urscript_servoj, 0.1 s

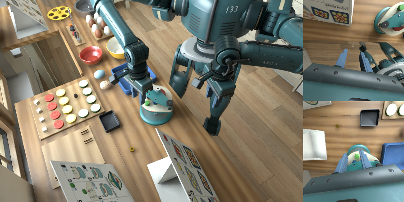R joints 123 35 -125 104 -72 69 85, 467 -170 190, 8 -1 -100, -45 -89 -3, 36. L joints 104 29 -86 99 104 -99 21, 434 92 266, -1 1 -100, -76 -64 0, 36. Torso joints 443. Base. Camera 921 92 869, -54 -25 -80, -38 92 -3
servoj([2.1428, 0.6195, -2.1898, 1.8207, -1.2492, 1.1959, 1.4842]) # right
rq_move(172) # right
servoj([1.8086, 0.5125, -1.5014, 1.7325, 1.8099, -1.7302, 0.3744]) # left
rq_move(170) # left
set_torso([0.443])
set_base([0.000, 0.000, 0.0000])

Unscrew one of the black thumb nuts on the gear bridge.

servoj([2.2115, 0.6444, -2.2162, 1.9339, -1.2073, 1.2055, 1.8745]) # right
servoj([1.7497, 0.3838, -1.4938, 1.6974, 1.7603, -1.6958, 0.1347]) # left
